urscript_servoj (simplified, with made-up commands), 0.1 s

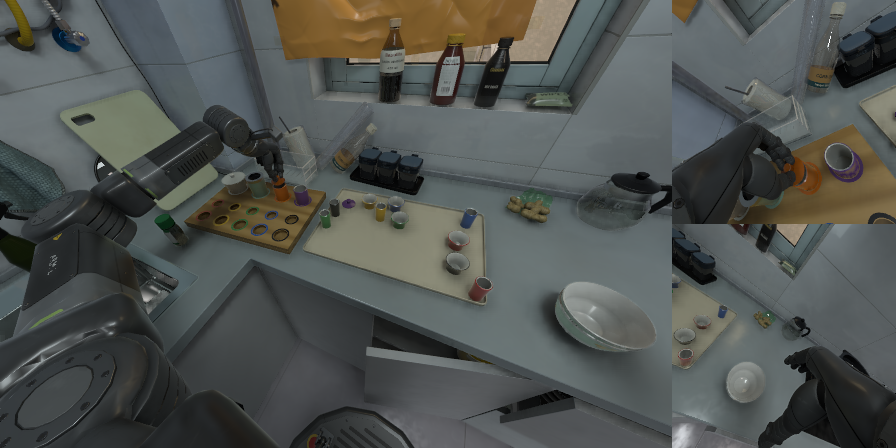R joints 113 63 -67 121 83 -97 56, 444 -255 1054, 0 0 -100, 100 0 0, 96, tips 15 -12 123, 21 106 124, 4 106 125, -13 107 122, -28 104 102. L joints 87 78 -68 86 70 -66 30, 547 542 909, 2 -1 -100, -94 -34 -2, 6, tips 15 -34 124, 24 -55 125, 6 -55 125, -10 -43 56, -22 -42 51. Torso joints 188. Base. Head 32 37. Camera 144 46 1274, 58 42 -70, 52 -85 -8
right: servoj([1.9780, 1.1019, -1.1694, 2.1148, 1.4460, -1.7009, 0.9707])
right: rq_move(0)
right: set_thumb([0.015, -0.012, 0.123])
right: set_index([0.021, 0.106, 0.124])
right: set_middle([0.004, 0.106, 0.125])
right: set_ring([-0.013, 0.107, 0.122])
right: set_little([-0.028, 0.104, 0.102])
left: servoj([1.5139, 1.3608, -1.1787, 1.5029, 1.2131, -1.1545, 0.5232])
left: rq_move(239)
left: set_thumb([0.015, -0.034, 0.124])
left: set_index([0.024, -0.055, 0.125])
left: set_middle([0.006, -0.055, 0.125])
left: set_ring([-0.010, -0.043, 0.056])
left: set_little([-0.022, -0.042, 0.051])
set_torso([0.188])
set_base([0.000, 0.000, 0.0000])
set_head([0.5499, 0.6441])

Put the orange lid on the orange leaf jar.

left: servoj([1.5049, 1.3617, -1.1814, 1.5029, 1.2115, -1.1431, 0.5262])
left: rq_move(255)
left: set_thumb([0.016, -0.047, 0.120])
left: set_index([0.022, -0.047, 0.123])
left: set_middle([0.006, -0.050, 0.122])
left: set_ring([-0.010, -0.043, 0.055])
left: set_little([-0.021, -0.041, 0.051])
set_base([0.000, 0.000, -0.0004])
